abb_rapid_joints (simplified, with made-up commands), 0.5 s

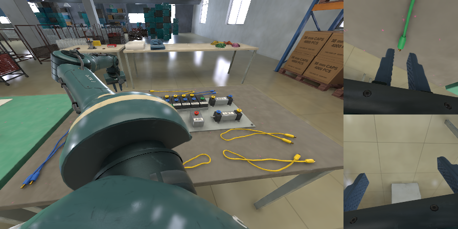R joints 120 93 -76 110 -82 112 -162, 335 -471 266, 34 0 -94, 0 100 0, 110. L joints 67 120 -93 53 102 -61 32, -3 866 67, -6 36 -93, -99 -14 0, 22. Torso joints 261. Base. Head 68 39. Camera 62 79 420, 29 72 -63, 93 -38 0
T_ROB_R: MoveAbsJ [119.7,93.0,-76.3,109.7,-81.9,112.2,-161.9], v10, fine, tool0;
T_ROB_R: g_MoveTo 110.0;
T_ROB_L: MoveAbsJ [66.5,120.1,-92.7,53.0,101.9,-60.8,32.5], v10, fine, tool0;
T_ROB_L: g_MoveTo 21.7;
Set_torso [260.7];
Set_base [0.0,0.0,0.0];
Set_head [67.8,39.1];

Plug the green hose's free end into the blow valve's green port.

T_ROB_L: MoveAbsJ [58.7,123.0,-99.0,68.7,84.8,-43.0,63.6], v150, fine, tool0;
T_ROB_L: g_MoveTo 25.7;
Set_base [0.1,-0.1,0.0];
Set_head [67.6,39.1];
